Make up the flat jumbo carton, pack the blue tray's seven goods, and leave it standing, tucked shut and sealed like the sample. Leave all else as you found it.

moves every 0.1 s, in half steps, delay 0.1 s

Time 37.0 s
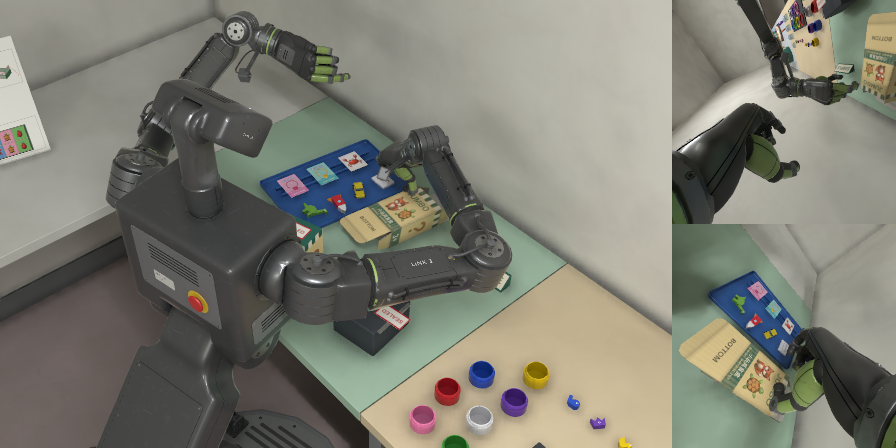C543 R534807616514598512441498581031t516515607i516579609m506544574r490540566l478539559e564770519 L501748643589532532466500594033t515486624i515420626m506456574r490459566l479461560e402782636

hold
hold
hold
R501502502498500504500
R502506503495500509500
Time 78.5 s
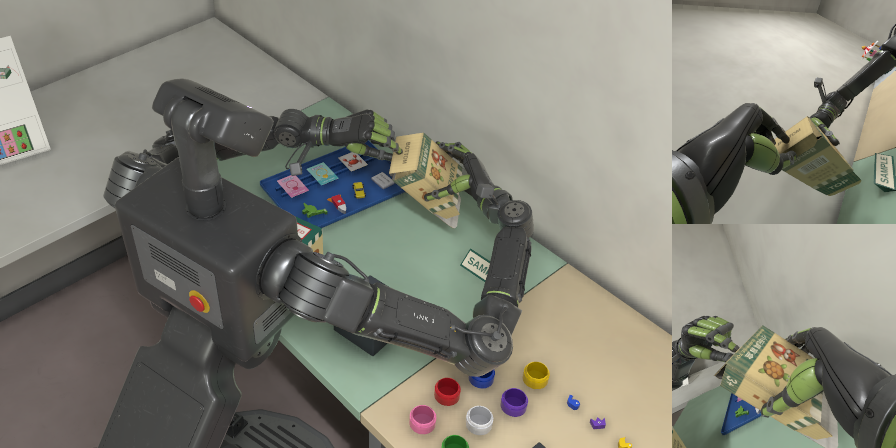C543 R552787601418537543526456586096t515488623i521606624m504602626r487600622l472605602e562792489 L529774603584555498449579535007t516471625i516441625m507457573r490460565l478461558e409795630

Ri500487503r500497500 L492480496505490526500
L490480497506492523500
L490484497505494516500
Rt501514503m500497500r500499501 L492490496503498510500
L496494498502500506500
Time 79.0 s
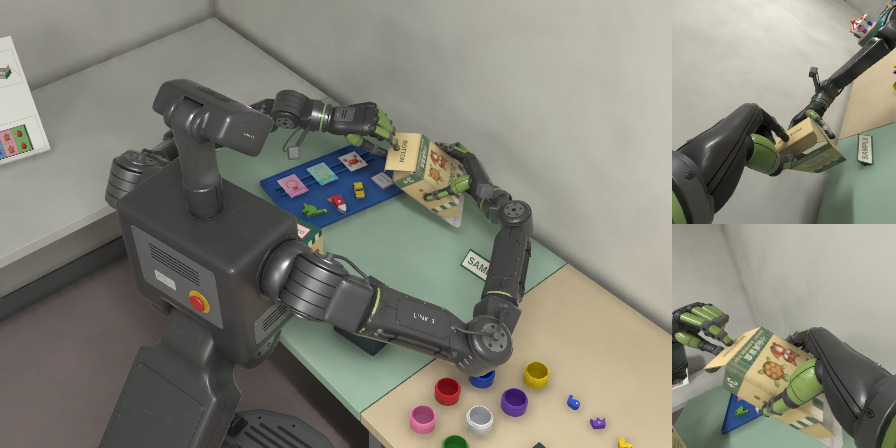C543 R552787601418537543525456586096t515488623i521605624m504602626r487599622l472605602e562792489 L527771603570572507431564533011t516473625i516438625m507457573r490460565l478461558e416789632

L497496500500500503500t500499500
Lt500498500
hold
Lt500499500
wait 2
L496498501
Lt500499500i499501500
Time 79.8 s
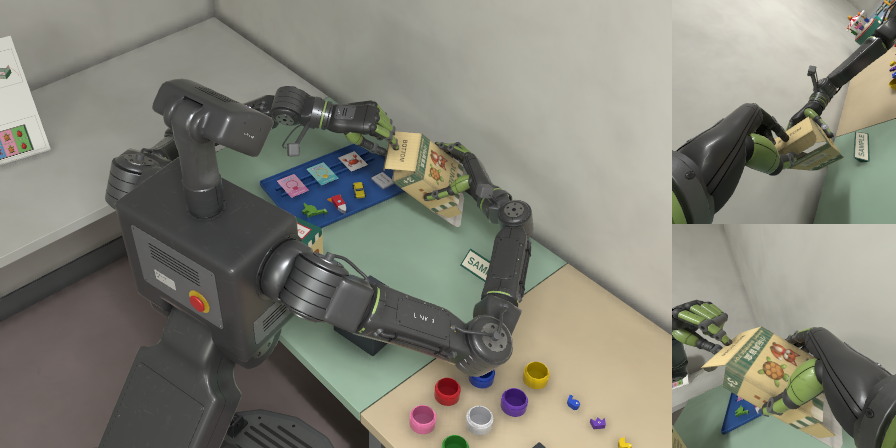C543 R552787601418537543525456586096t515489623i521605624m504601625r487600623l472605602e562792489 L526770603567574507429562533010t516472625i516438625m507457573r490460565l478461558e417787633

hold
hold
hold
L496504498498502484500
L493510498495504468500i501500500
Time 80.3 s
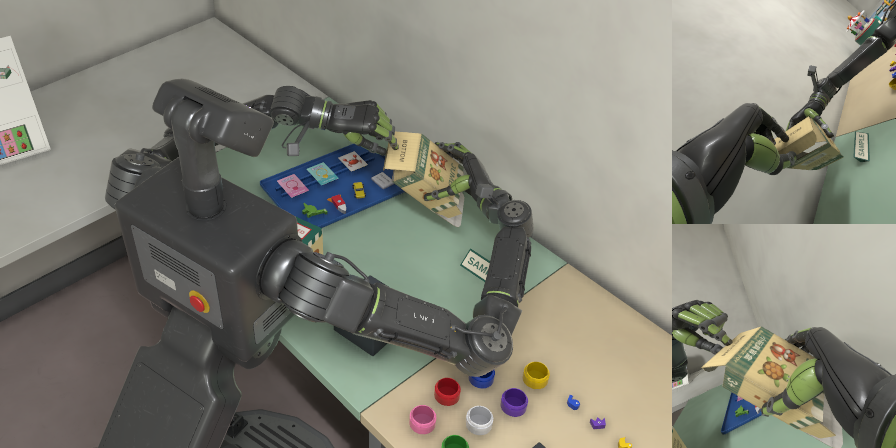C543 R552787601418537543525456586096t515489623i521606624m504601625r487600623l472605602e562792489 L526770603568573506430563533009t516472625i515438626m507457573r490460565l478461558e417787633

L497512500494504467500
L501508502495504474500
L506506501497506480500i499500500
L506508501498506484500i499500500
L504506499497504487500
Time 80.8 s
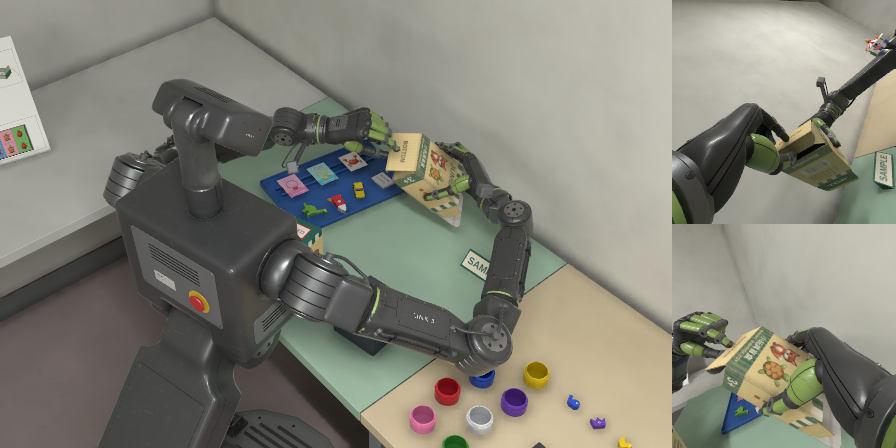C543 R552787601418537543525456586096t515489623i521606624m504601625r487600623l472605602e562792489 L527772603584554500449580533009t516472625i516438626m507457573r490460565l478461558e410797628

L502506499497502487500
L500504500497502490500
L498504501498502491500
hold
hold
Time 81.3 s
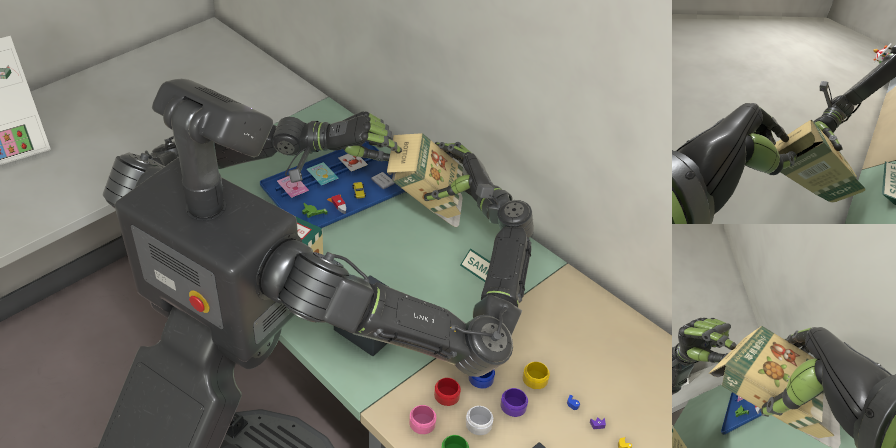C543 R552787601418537543525456586096t515489623i521606624m504601625r487600623l472605602e562792489 L528774603589545498458585532009t516472625i515438626m507457573r490460565l478461558e408799628

hold
L502498499
L505496496
L505496496
L503496498
hold
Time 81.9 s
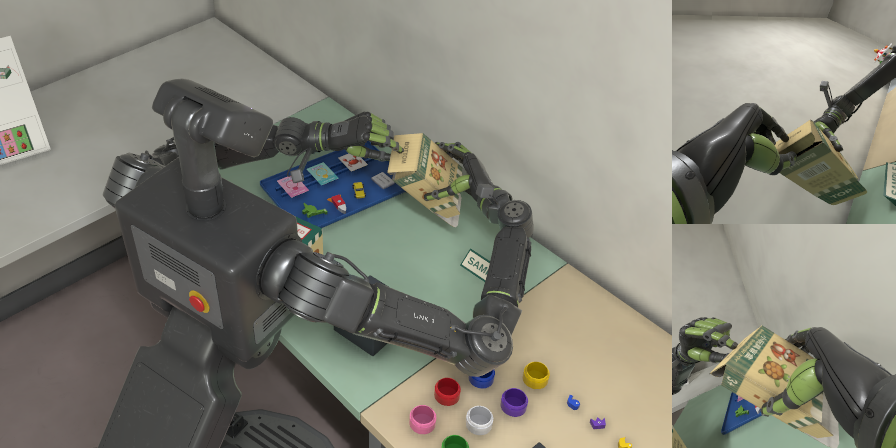C543 R552787601418537543525456586096t515489623i521606624m504601625r487600623l472605602e562792489 L529774602589545498458585532010t516472625i515438626m507457573r490460565l478461558e409799627

Lt500500499
L499498498
hold
L499498498500502500500t501499500
Rt500513503i500486503m499497500r501498500 L497500500501502504500t501498500
L497500500501500512500
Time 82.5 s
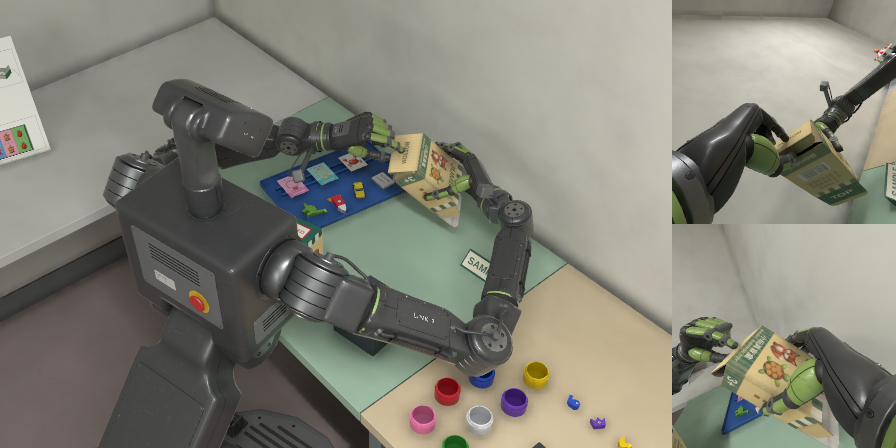C543 R552787601418537543525456586096t515489623i521606624m504602625r487600623l472605602e562792489 L530773602589546497458585533011t515473624i515438626m507457573r490460565l478461558e409798628

L499500498503498513500
L500498497504496515500t500498500
Ri500488503m500497501 L500500497502496516500
L499498498502496516500t500497500
L500500500504494518500
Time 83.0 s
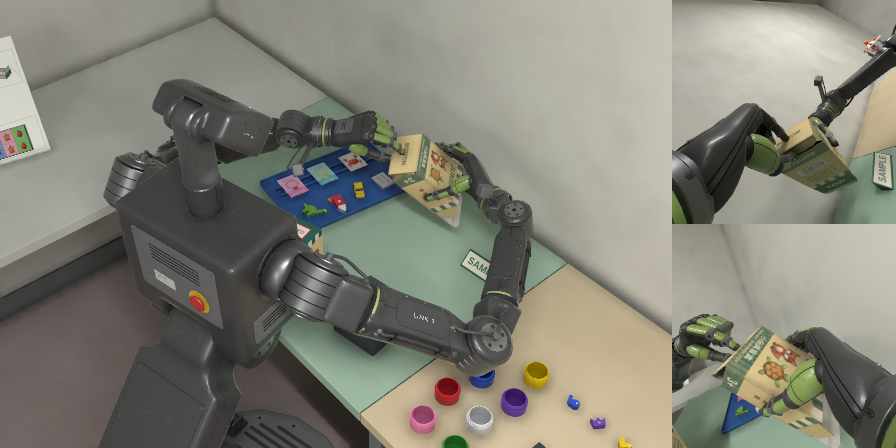C543 R552787601418537543525456586096t515488623i521605624m504601625r488599622l472605602e562792489 L530774602583556500447578533011t516473625i515438626m507457573r490460565l478461558e412797629

L499500498505494519500t500496500
L499500498506492523500i501501499
L497498500507492528500
L499500498506492531500t500496499i501502499
L499500498506492531500
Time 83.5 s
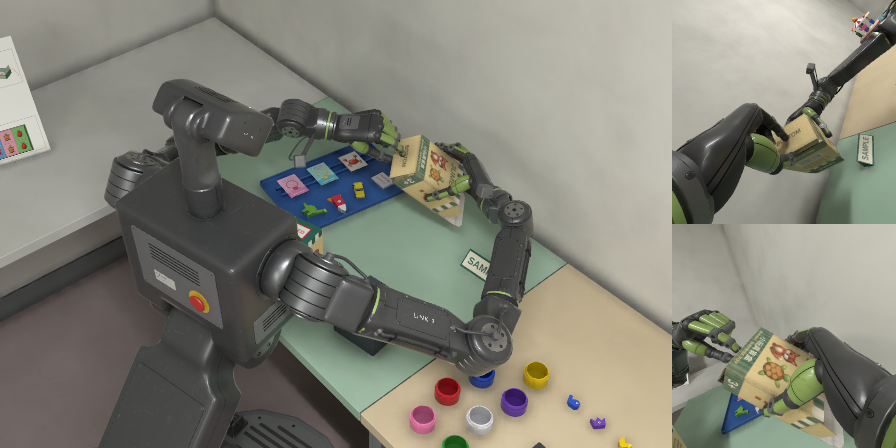C543 R552787601418537543525456586096t514488623i521605624m504601626r488600622l472605602e562792489 L530775603570571507431564532010t516472625i516437625m507457573r490460565l478461558e417791631

Rt503514503i499489503 L500500500505494519500i500501500
L502500499t500500499
L503504500t500502500
L503504500
Rt504513503i499488503r500497501 L504504499t500502501i499496502
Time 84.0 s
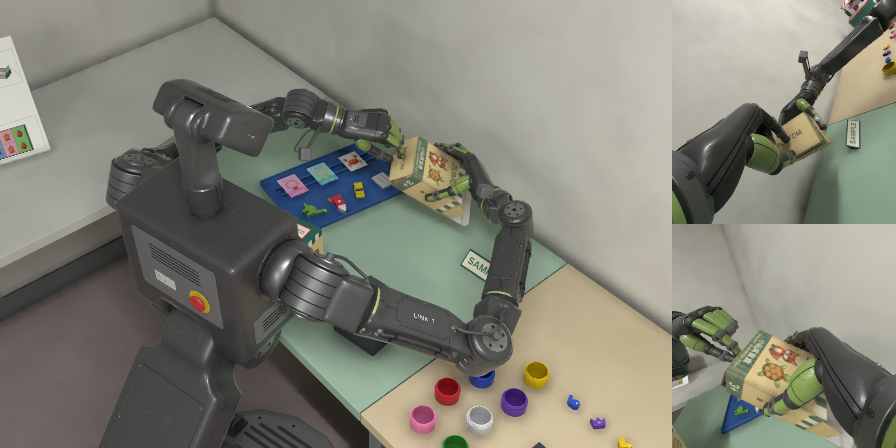C543 R552787601418537543525456586096t513489623i521605624m503601626r488600622l472605602e562792489 L530776603558580512421553531006t516470624i516442624m507457573r490460565l478461558e423785632

L504504499
L503504498i499493502
L502502499500500500500i499492502
Li499491502
Li498491502
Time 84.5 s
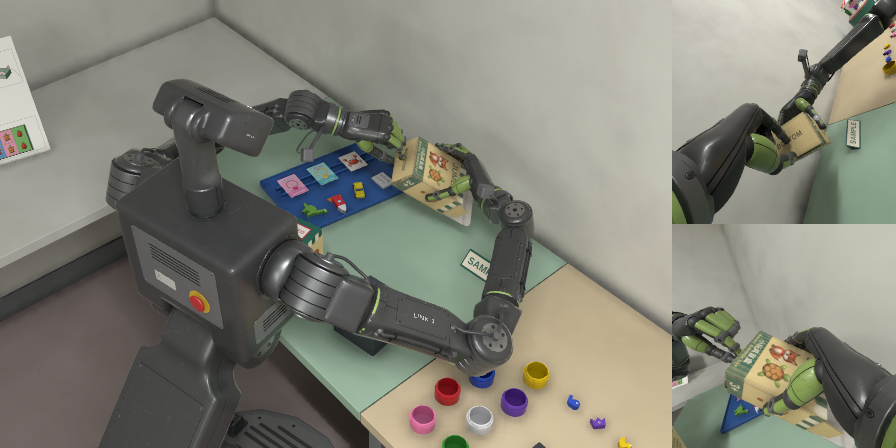C543 R553787601418537543525456586096t514489623i521605624m503601626r487600623l472605602e562792489 L531776603558580512421553531007t516472625i516443624m507457573r490460565l478461558e423786632

Li498491502
Li498490502
hold
Li499490502
Rt504513503r500498500 L499500498
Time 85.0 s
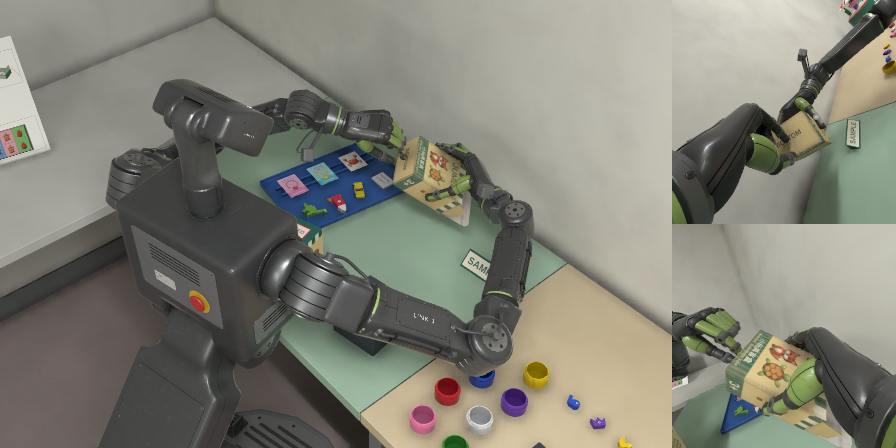C543 R553787601418537543525456586096t515489623i520605624m503601626r487600623l472605602e562792489 L531776603558580512421553531009t516472625i516440625m507457573r490460565l478461558e423786632

L492494499
L483488498i499491502
L472478497
Rt500514503 L466470496
L475476497t499499500i500504499m500500501r500500501l500500501
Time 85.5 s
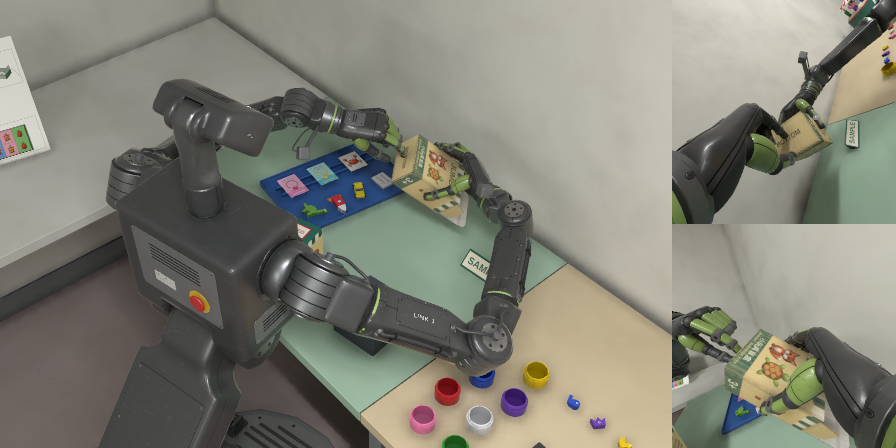C543 R552787601418537543525456586096t518489623i521605624m503601626r487599622l472605602e562792489 L528774603558581512421553531013t516472625i515431627m507457573r490460565l478461558e421785633

Li500505499
Rt498513503m501497500
L497498500i500502499
hold
Lt500503500i500495501l501500500
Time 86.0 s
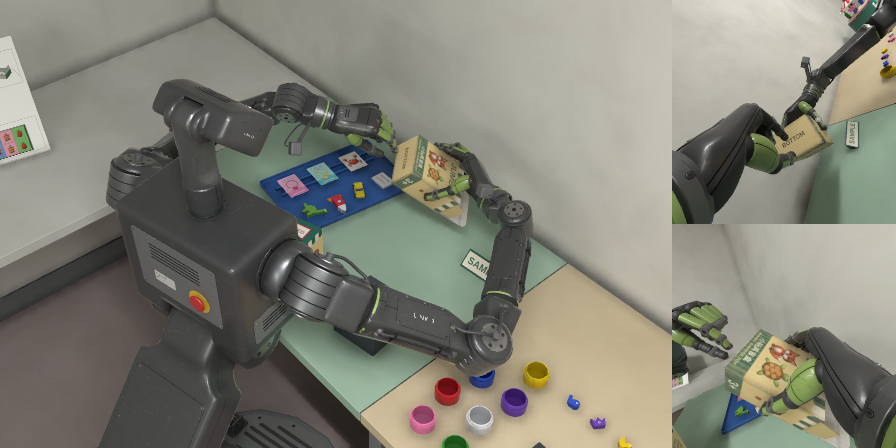C543 R552787601418537543525456586096t516489623i521605624m503601626r487599622l472605602e562792489 L525772602558580512421553531010t515471625i515436626m507457573r490460566l478461559e420783633

Lt500515502i499482503m499500501
Lt500529501i499470501
Lt500535498i500466497
Lt500527496i501476495
hold
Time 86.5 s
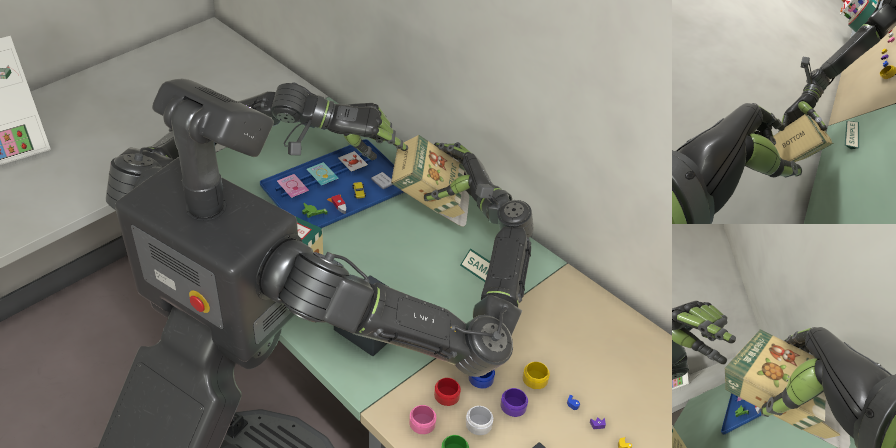C543 R552787601418537543525456586096t515489623i521605624m504601626r487600622l472605602e562792489 L525772602558580512421553531051t515497626i514407627m506457574r490460566l479461559e420783633

hold
hold
hold
R494502499500498497500 L485496510498498501500t500485501i500511500
R493506501498498494500 L471496521498498504500t500484499
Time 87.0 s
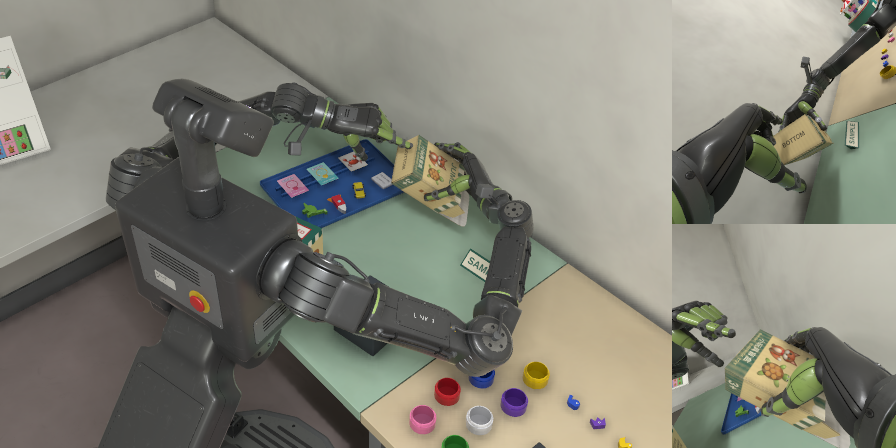C543 R552787601418537543525456586096t515489623i521605624m504601626r487600622l472605602e562792489 L525772602558580512421553531069t515511623i515399625m506457574r490460566l479461559e420783633

R490514503497496490500 L456502538498496507500t500485497i500510499
R485522504495492484500t499514503i500488503 L449510551497494510500t500490491i500510488
R481530505491490476500 L459532555494490515500t501488484i501512482
R478532505490488472500 L479554557491486520500t501489486i501510484
R474536505490484467500 L501574556490484523500t500495496i500501499
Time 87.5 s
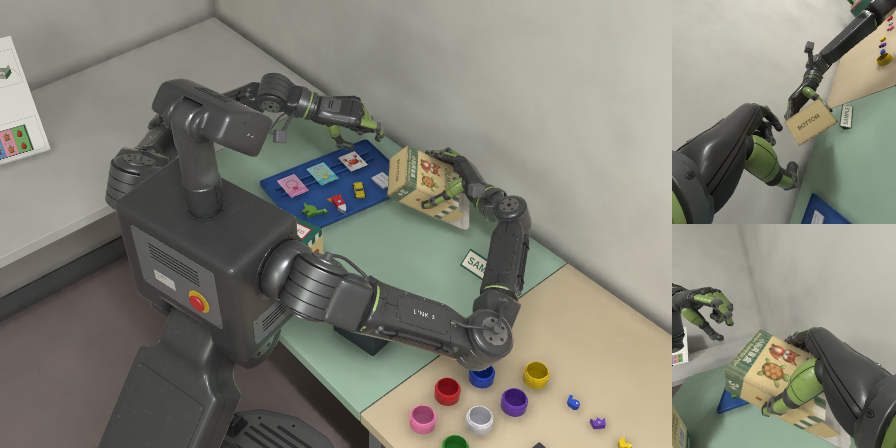C543 R549793601422551535513457589096t515489623i521605624m504601626r487600622l472605602e563791492 L514777614549586512414546523033t516487612i516421611m506457574r490460566l479461559e408782635

R472538507487484464500 L512584554490484526500t500496499i500503501m500500499r500500499l500500499
R469540506487484464500 L514588553490482526500t500498498i500503498m501500500r500500501l500500501
R469542506489482463500 L512586554490482526500t500498498i500503496m500500499r500499500l500501500
R467546506487482462500e506480531 L505582557491482525500t500496499i501505498m500500497r500500498l500500498
R467552506487482462500e505482532 L497582561491484525500t500500499i500501499m500500501r499500500l501500500
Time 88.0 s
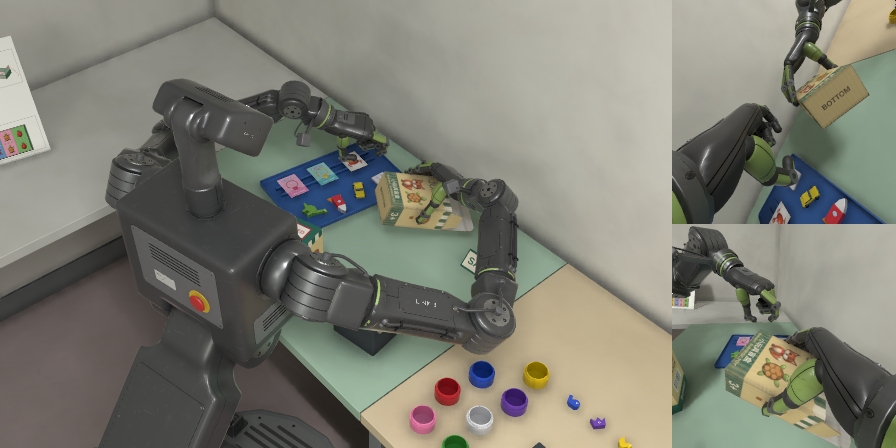C543 R543805602436575519488466593096t515489623i521605624m504601626r487600622l472605602e564787498 L516798628528596509404528507025t516481607i516425608m506457574r490460566l479461560e410786634

R467558506489484463500e500492533 L490578561490484523500m500500501r500500501l500500501
R471560505490486467500e498498532 L486572560490484523500i500498500
R480556503493488478500 L487562554493486521500
R488550501494494487500 L489552544495488517500
R494536499498498494500 L492536532496492511500
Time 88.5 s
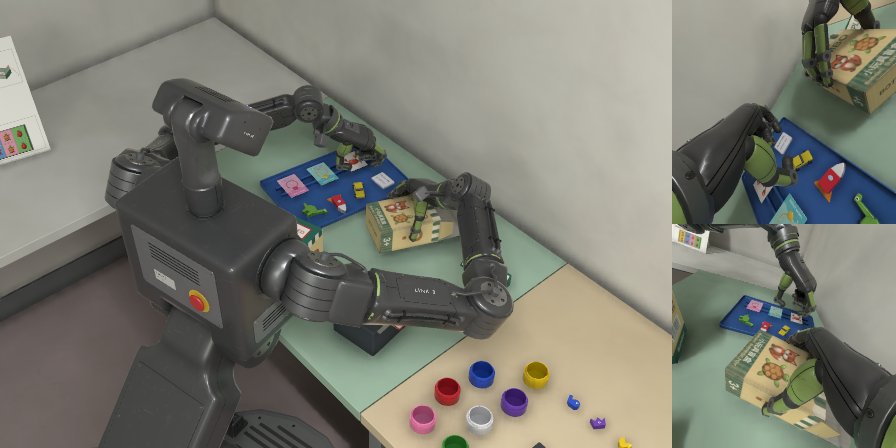C543 R536822604461592502465483592096t515489623i521605624m504601626r487600622l472605602e564785505 L512820645504600502401504490025t516481606i517426608m506457574r490460566l478461560e413787633

R497522500 L494520518498496507500
R499510498 L496506508500498503500
L498500501
hold
hold
hold
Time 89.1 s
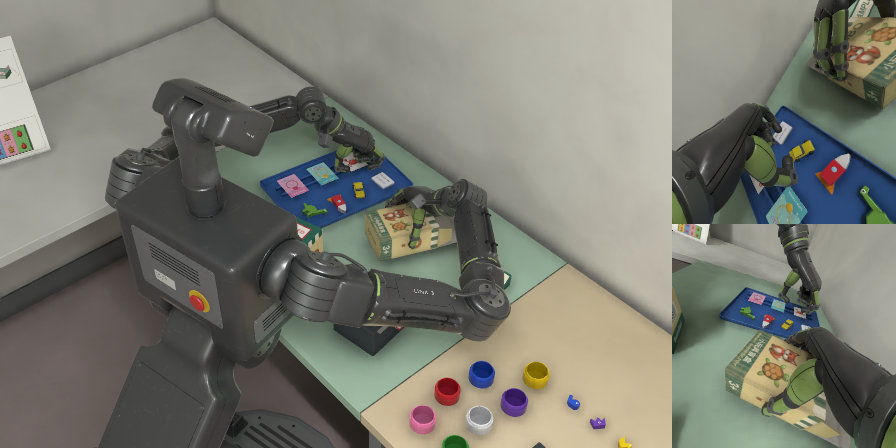C543 R536827604463593501465485592096t515489623i521605624m504601626r487600622l472605602e563787506 L511825648500600500401500487025t516481606i517426608m506457574r490460566l478461560e415788633

hold
L499496498
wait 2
L499498498
Rt501514503i499489503r500497501
R500498500
R500502500 L499498498
R499506498
R498508497
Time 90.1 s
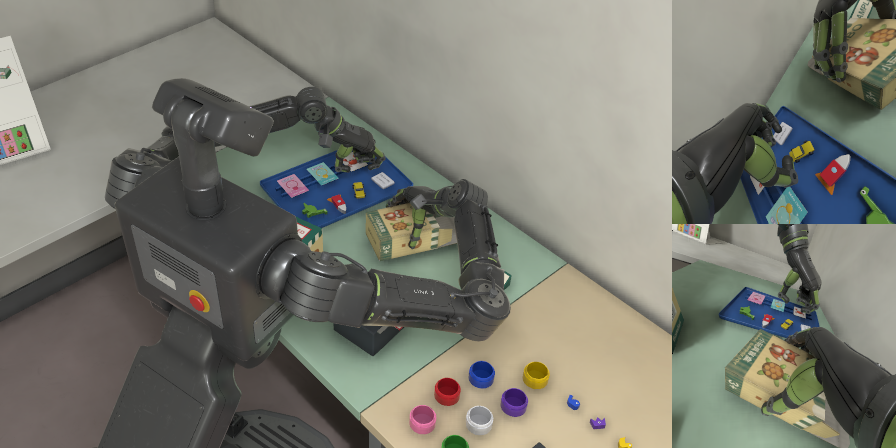C543 R536828604463593501465484592096t515490623i521606624m504602626r487600623l472605602e563787506 L512825648500600500401500487025t516481606i517426608m506457574r490460566l478461560e415788633

R499508498
R497508500
R497508500t500513503i499487503m501496500r500498500
R499506498
R499504498
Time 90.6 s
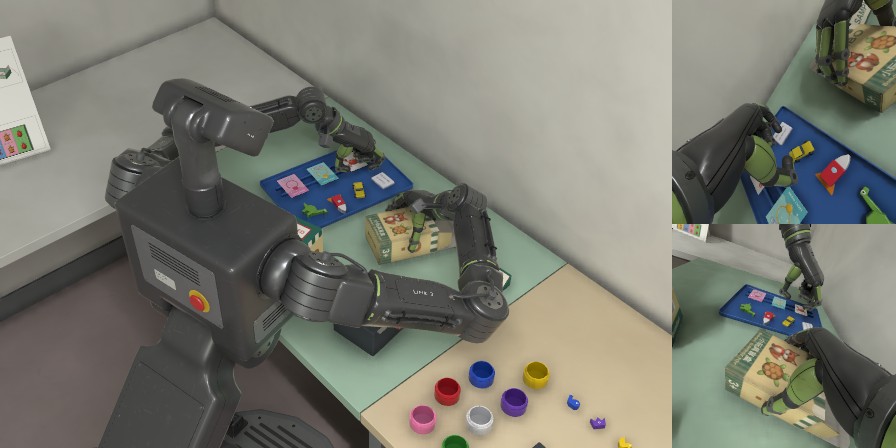C543 R536830604463593501465485592096t515489623i521605624m504602626r487600623l472605602e563788506 L512825648500600500401500487025t516481606i517426608m506457574r490460566l478461560e415788633

R499498498
hold
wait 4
R497498500500500497500t500510502i500491502m501497500
Rt500503501i500497501m500499500r500499500
R496500498498500494500t500499500i500501499m500501500r500501500l500501499
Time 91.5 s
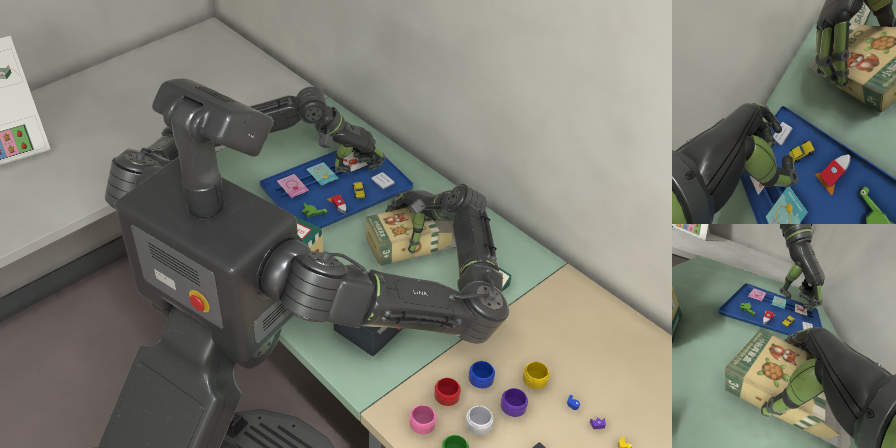C543 R536831604464593502464485592096t515489623i521605624m504601626r487600622l472605602e563789506 L512825648500600500401500487025t516481606i517426608m506457574r490460566l478461560e415788633

R493502498497500490500t500497499i500503498m500503500r500503500l500503498
R492504499499500488500t500497499i500505497m500505499r500505500l500506496
R494504499497500490500t500492496i500510494m500510496r500510497l500506496
R496500498t500494497i500509495m500508497r500509496l500502499
R497498500500500497500t500498498i500503499
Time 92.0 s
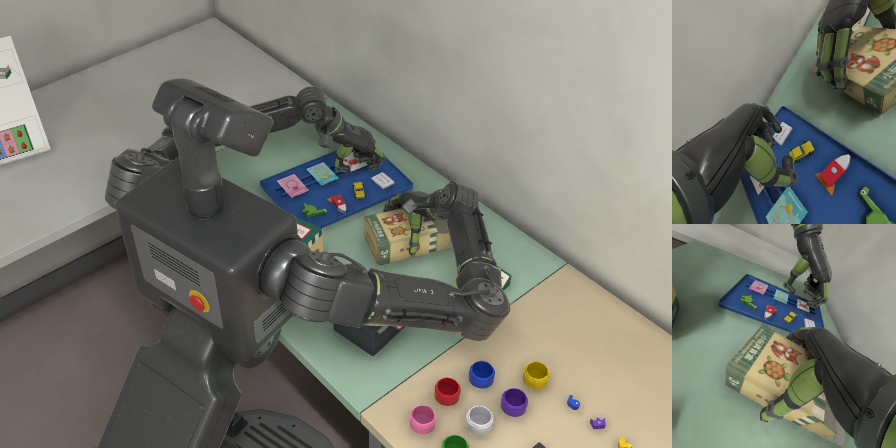C543 R535832603471596499463490592096t515481620i521614619m504610623r487608621l472611598e563787506 L512825648500600500401500487025t516481606i517426608m506457574r490460566l478461560e415788633

Rt502502500i500496503
R499498498
hold
Rt498501501i500494503m500493503r500495503l500492505
Rt498510505i500488505m500487503r500489503l500487508
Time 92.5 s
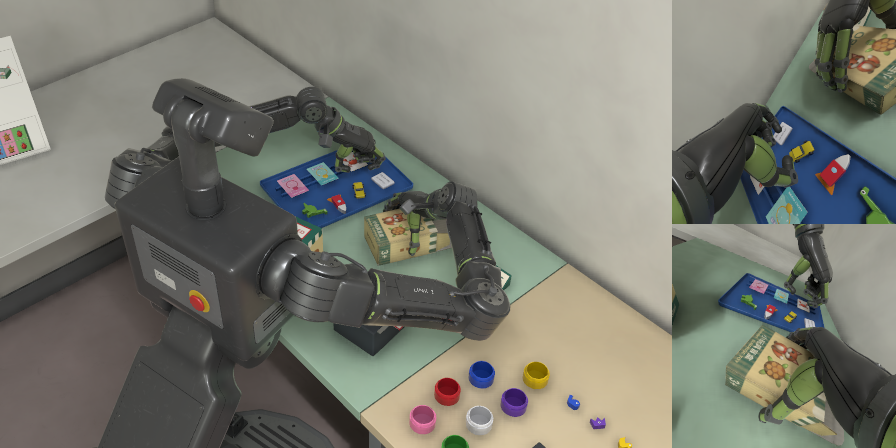C543 R535832603472596500463490592096t517482619i521612621m504612623r487612618l472610599e563787506 L512825648500600500401500487025t516481606i517426608m506457574r490460566l478461560e415788633

Rt498511505i500488504m500487502r500489503
Rt499502501i500501500m500488501r500489501l500496502
Rt499501499r500487500l500504498
Rt499511504i500499500m501500500r500499500l501499500
Rt498515505i500496501m500502500r500503500l500498501
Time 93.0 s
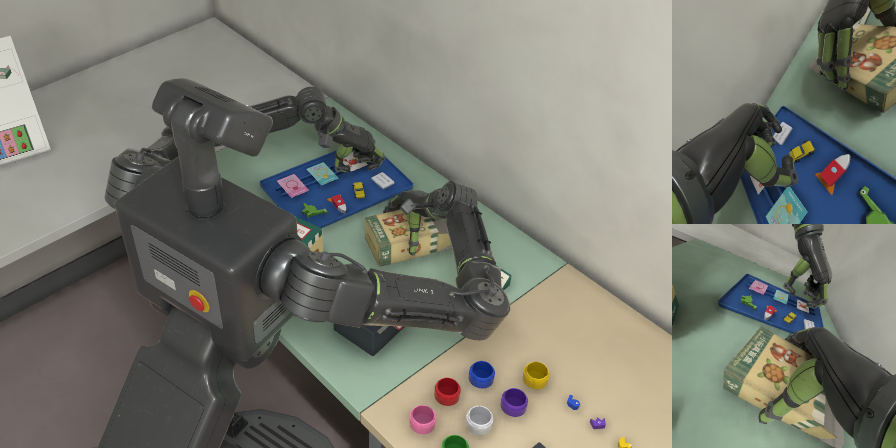C543 R535831604472596500463489592096t516481620i521608623m504599626r487597622l472602604e563787506 L512825648500600500401500487025t516481606i517426608m506457574r490460566l478461560e415788633

Rt499516505m500502500r500504500l500498501
Rt497512504i500498501m500498500r500499500
Ri500497501m500496500r500499500
Rt496508502
Rt496510503i500496502
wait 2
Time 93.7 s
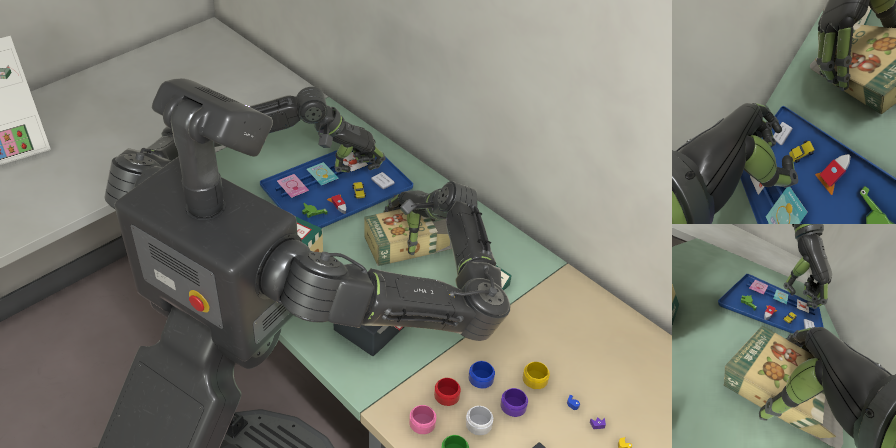C543 R535831604472596500463489592096t517484622i521608623m504601625r487600621l472602603e563787506 L512825648500600500401500487025t516481606i517426608m506457574r490460566l478461560e415788633

hold
R500490497i500493502m501498500l499498501
R502478496499498498500
R503456495502496493500
R501442492505494491500t498512503i500496501m501496500r501499500l499498501
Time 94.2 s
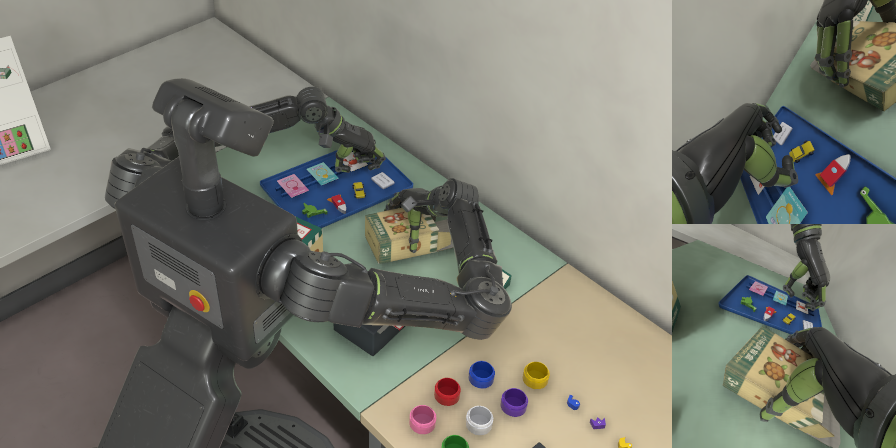C543 R536828603473596500462490592096t515484621i521607623m504601625r487600621l472601604e564786506 L512825648500600500401500487025t516481606i517426608m506457574r490460566l478461560e415788633

R496436488509490483500t498513504i500495502
R489438486513484474500t498514504m500495501r501498500
R486442486518482468500i500493502m500494500
R480448485520480464500t498515504i500492502
R481458482520478461500t498517504m500494500r500498501l500499500e509474485
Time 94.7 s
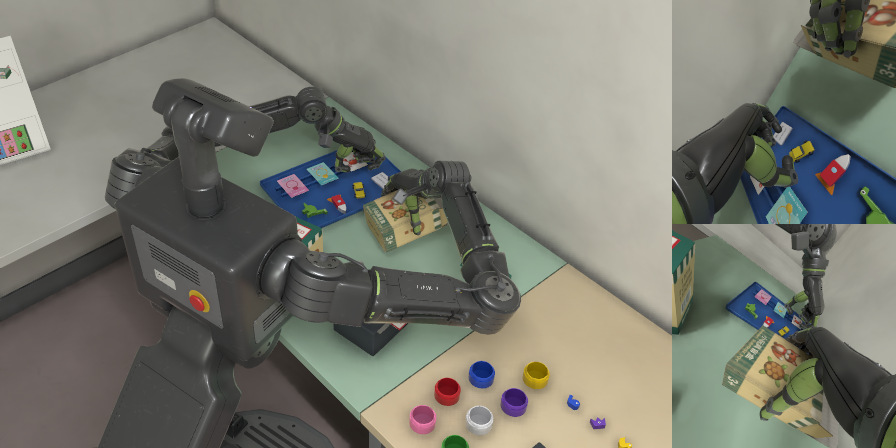C543 R535813601494599510449488585096t516484622i521607623m504601625r488600621l471600605e566779503 L512825648500600500401500487025t516481606i517426608m506457574r490460566l478461560e415788633

R482472484520478461500e508478484
R486488483521478463500
R486500483521478463500t498513503i500492502m500493500
R488510482520478464500
R489510483520480467500
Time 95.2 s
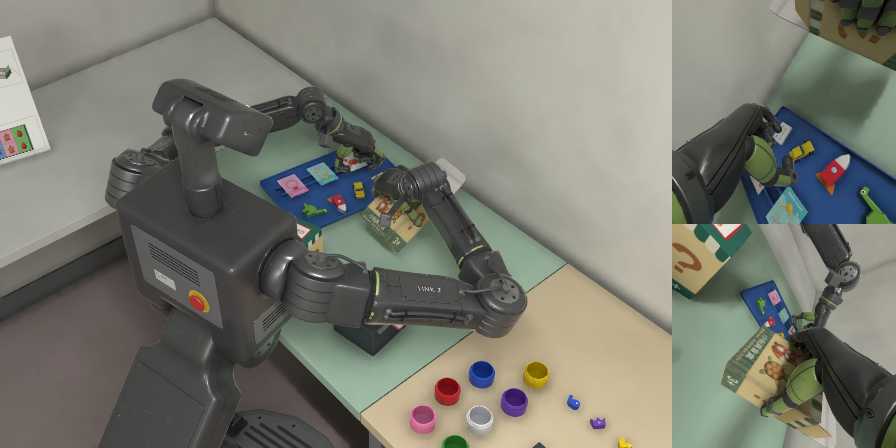C543 R533808597525592532429494571096t516488623i521606623m504601625r488599622l472599605e568775498 L512825648500600500401500487025t516481606i517426608m506457574r490460566l478461560e415788633

R492506486514486476500
R493504491508490484500
R496500495504494492500
hold
hold
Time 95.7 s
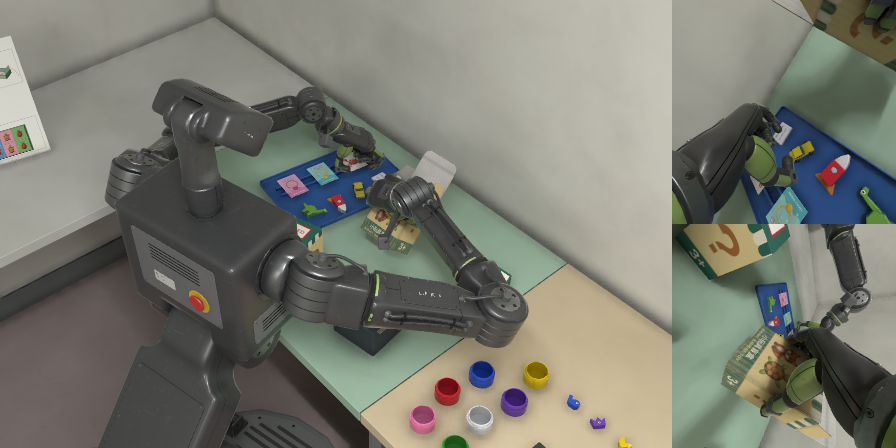C543 R532809595535583543422501562096t516488623i521606623m504601625r488599622l471599605e568776493 L512825648500600500401500487025t516481606i517426608m506457574r490460566l478461560e415788633

Rt497513503i501493503m501494501l500501499 L498522501
L500546503
L500558503500498500500
L501554502
R497498500502500499500 L500548500
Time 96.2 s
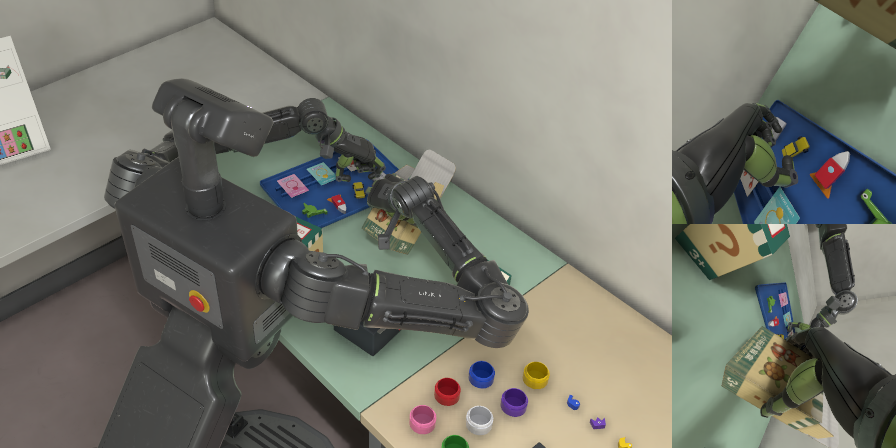C543 R532809595535583543422501562096t516488623i522607624m504600626r488599622l472599605e568776493 L512834649500600500401500486025t516481606i517425608m506457574r490460566l478461560e415791631

L499536498
L497524500
R499498498 L497514500
Rt498512503i500491502m500494500r499498500
L499500498
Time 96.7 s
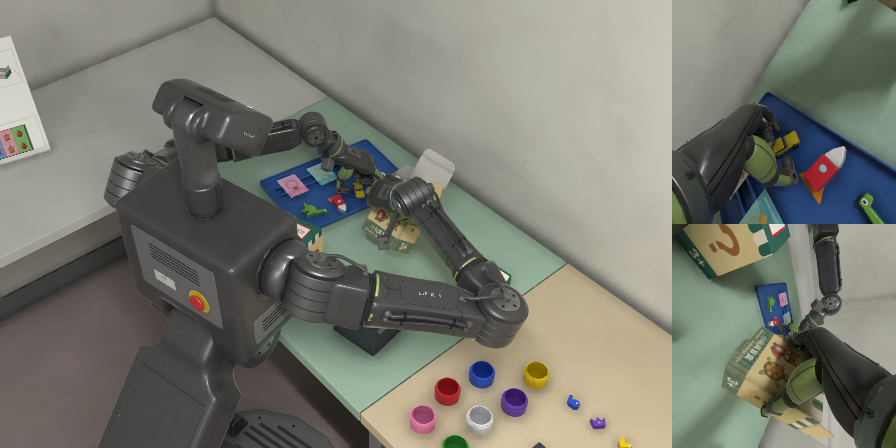C543 R532809595536583544422500562096t516487623i522607624m504600626r488599622l472599605e568776493 L512843649500600500401500486025t516481606i517425608m506457574r490460566l478461560e415795629

hold
hold
Lt501496500i500505500
hold
Lt501496500i501505500
Li500505500
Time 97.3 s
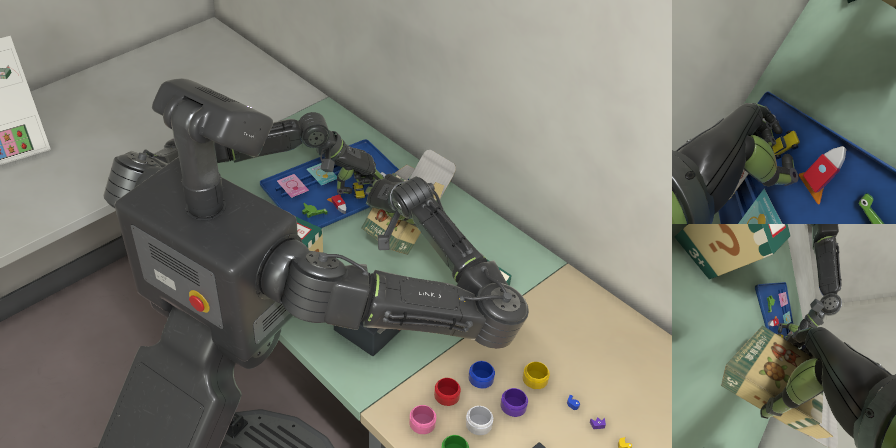C543 R532809595536583544422500562096t516487622i522605624m504600626r487599622l472599605e568776493 L512843649500600500401500486021t517478606i517429608m506457574r490460566l478461560e415795629

Lt500499500i501505500
Rt499513503r501498500l499502499 Lt500497500i500505500
Lt500497500i500505500
Lt500496500i500505500
Lt501496500i501505500
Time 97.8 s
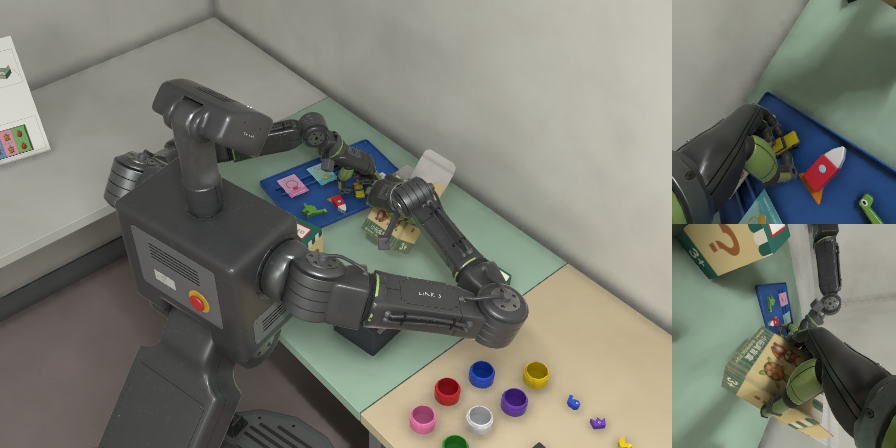C543 R532809595536583544422500562096t516487623i522605624m504600626r487599622l472600605e568776493 L512843649500600500401500486013t517474606i518436608m506457574r490460566l478461560e415795629

Rl499500500 Lt501496500i501505500
Lt500500499i500502499
L497500500t500498498i501504497m500500498r500500498l501500498
L497502500t500495497i501506496m500500497r500500497
Li501505497m500500497l501500497
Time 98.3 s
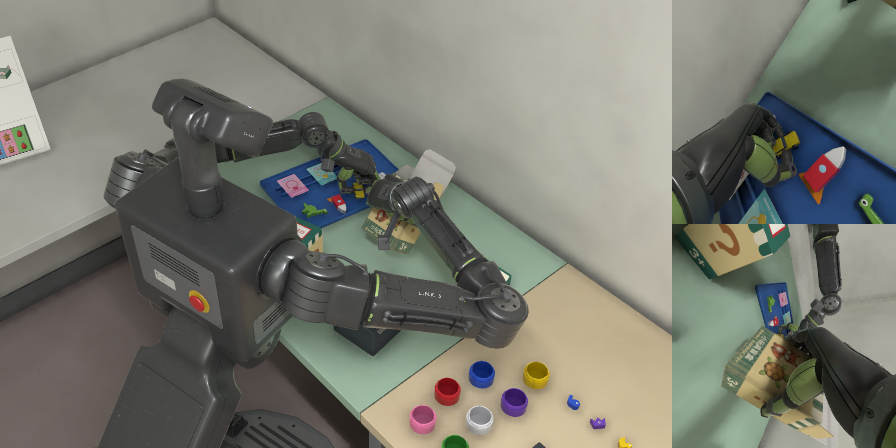C543 R532809595536583544422500562096t516488623i522605624m504600626r488599622l471600605e568776493 L512843649500600500401500486010t517473606i518439608m506457573r490460566l479461559e415795629

L499500498t500495498i501507497m500500497r500500497l501500497
L499500498m500500497r500500497
Lm500500497r500500497l501500498
Lm500500497r500500497l500500498
L499502498
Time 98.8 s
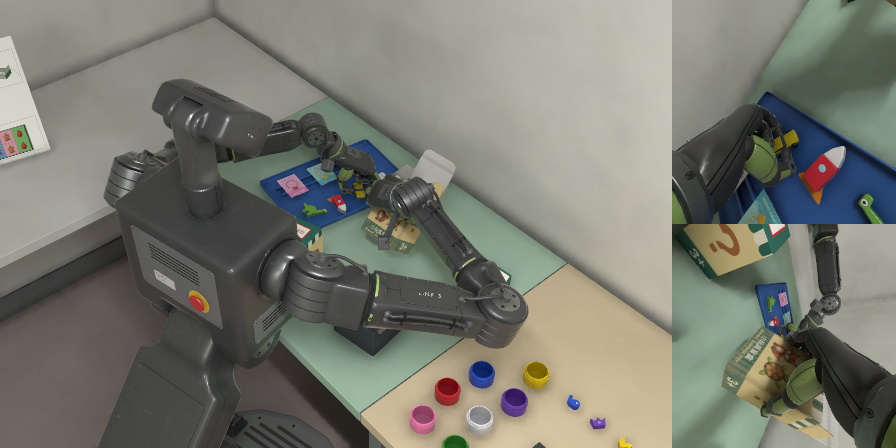C543 R532809595536583544422500562096t516488623i522605624m504600626r488599622l471600605e568776493 L512843649500600500401500486007t518470606i518438608m506457568r490460561l480461555e415795629

Lm500500497r500499497l500500498
hold
L497500500
Lm500499498r499499498l500499499
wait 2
L499494498
L499488498m500499499r500498499l500499499
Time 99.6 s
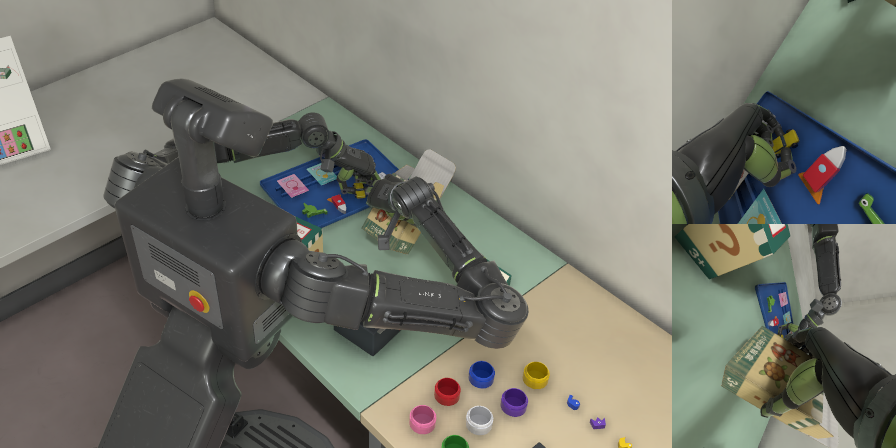C543 R532809595536583544422500562096t516488623i522605624m504600626r488599622l471600605e568776493 L512843649500600500401500486008t518470606i518438608m506456563r490458556l479460552e415795629

L499478498
L499472498
L500468497
Rt499511503r499497501l500501499 L502462493500498500500
R499498498503498500500 L507444489499496498500
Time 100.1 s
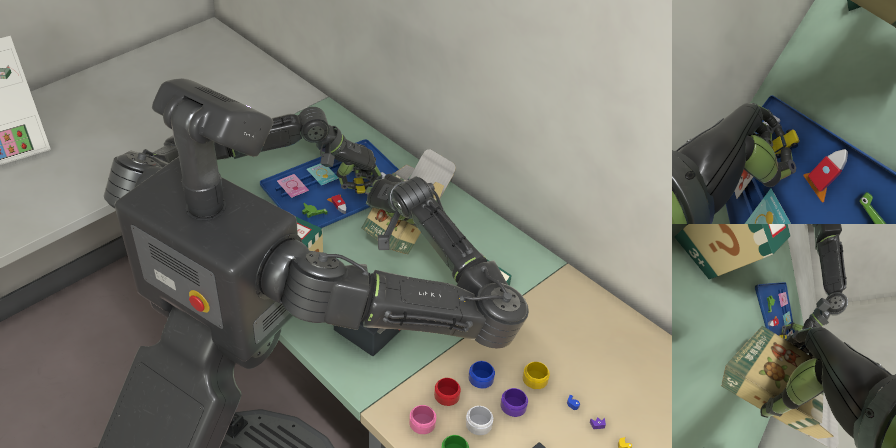C543 R532809595536583544422500562096t516488623i522605624m504600626r488599622l471600605e568776493 L512838649500600500401500486008t518470606i518438608m506455562r490457556l478459551e415794630

R499498498504498499500 L512424483500494497500
R498500497504498499500 L519408475500490497500
R498498497506498501500r500499500l499503499 L525402467499486496500
R499498498 L531398462498484494500
R500498500503498500500 L535394457498482494500
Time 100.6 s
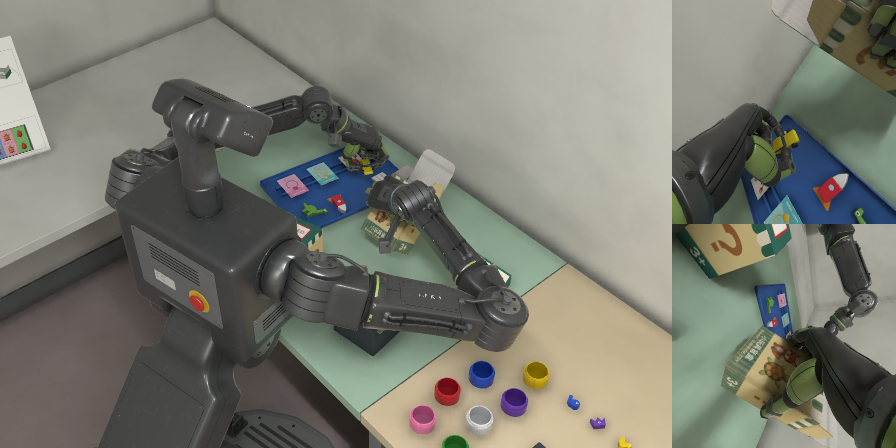C543 R532810595535581547421498561096t516486622i522605624m504600626r487598622l472600605e568776491 L517818644503600500402503478008t518470606i518438608m506455562r490457556l478459551e419787632

R499498498504496499500 L535392454498482494500e551450503
R499498498504496499500t500512503m499495500l501503498 L537394453498482494500
L537400453498482494500
R497498500503498500500 L540408451499480493500
R497500500503498500500m500494500l500502499 L545430444499476493500
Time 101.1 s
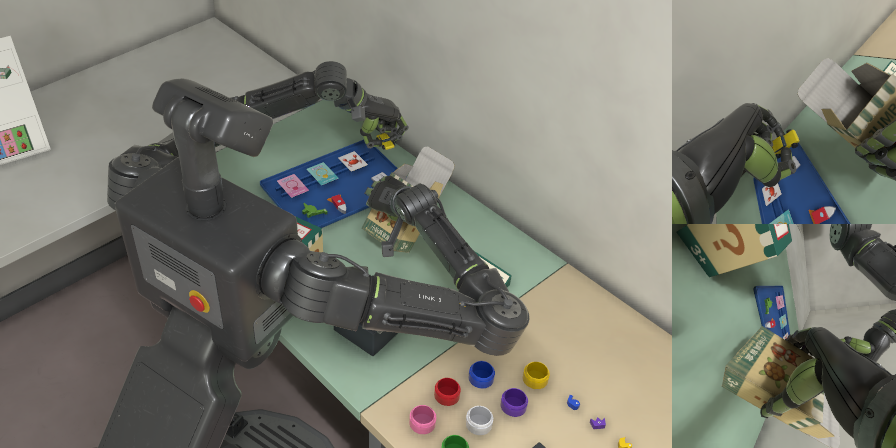C543 R532809595534580550419497559096t516487623i522605624m504600626r487599622l472603603e568777490 L526793633508600499407507463008t518470606i518438608m506455562r490457556l478459551e432775632

L552458436498472491500
R499498498 L558486428497470490500t498497498l500499500
Rl500499501 L558508428497470490500
L545526441498476491500
L527536460499484493500
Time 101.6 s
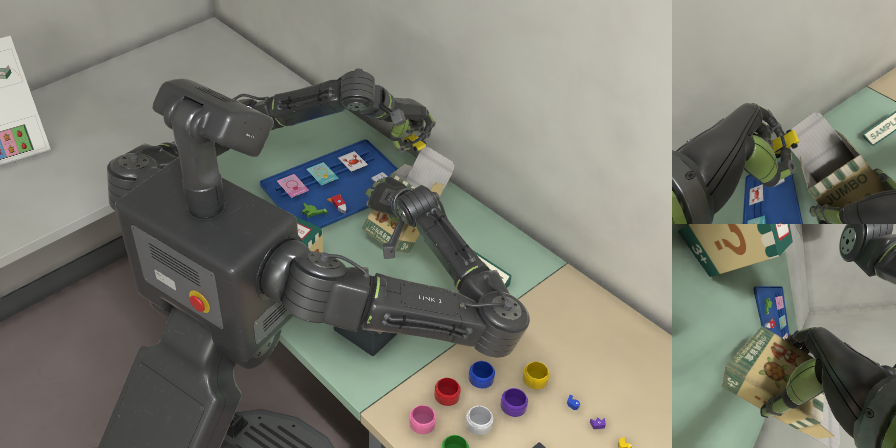C543 R532810595533579552419496558096t516487623i522605624m504600626r487599622l472606601e568777489 L543781615517599500421513440008t517469606i518438608m506455562r490457556l478458551e451770623

L509544480
L498546491e498522497
L493538498
L494524499
L496510498
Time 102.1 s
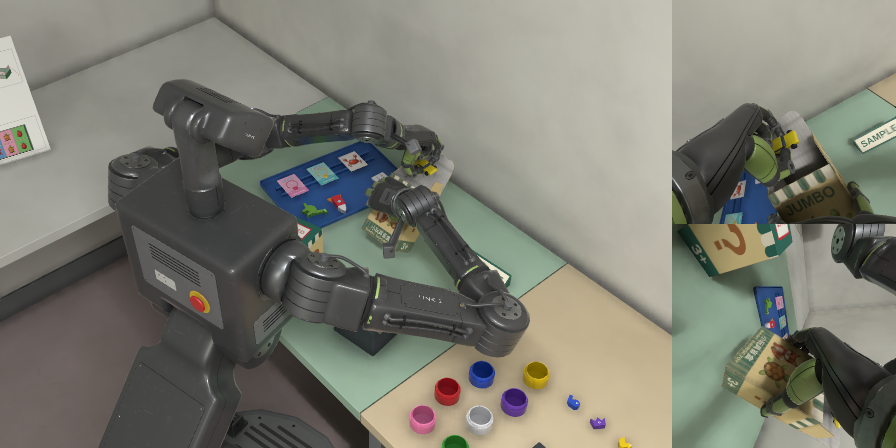C543 R532810595533579552419496558096t516487623i522605624m504600626r487599622l472605602e568777489 L547792610519598501426516434008t517469606i518438608m506455562r490457556l478458551e453776620

hold
L497498500500498500500
hold
hold
hold
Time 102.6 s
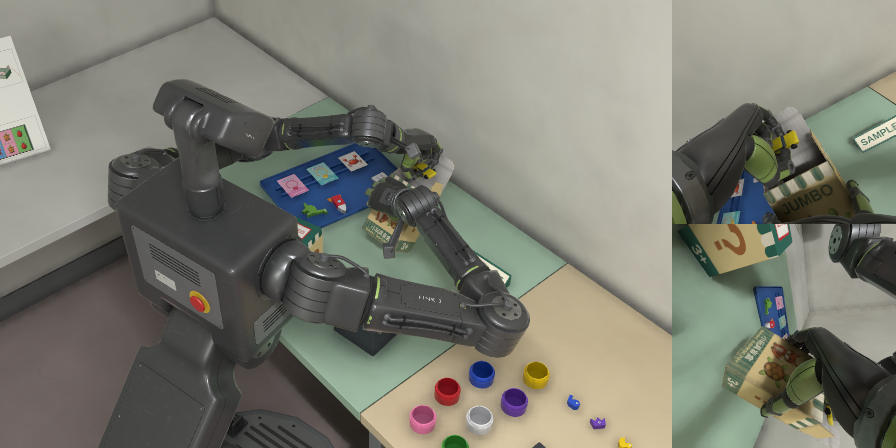C543 R532810595533579552419496558096t516487623i522605624m504600626r487599622l472605602e568777489 L547794610519598501427515433008t516469606i518438608m506455562r490457556l478458551e453777620

hold
R494498499
L496496501
Lt501498499
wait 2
Lt500498499i501504498
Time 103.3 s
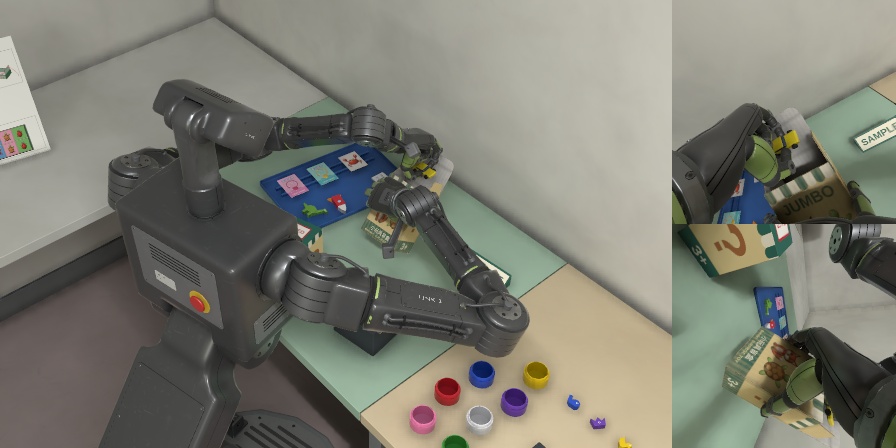C543 R532810595533579552419496558096t516487623i522605624m504600626r487599622l472605602e568777489 L547794610519598501427515433009t517470607i518438608m506455562r490457556l478458551e452777620

Lt499500500i500500501
Lt499502500i500498500
Rt499512503i499492502r501498500 Lt499504499i499496499
Lt499511499i499489498m500501503r500501502l500501501
Lt499512501i498488499m500502507r500504504l501503503
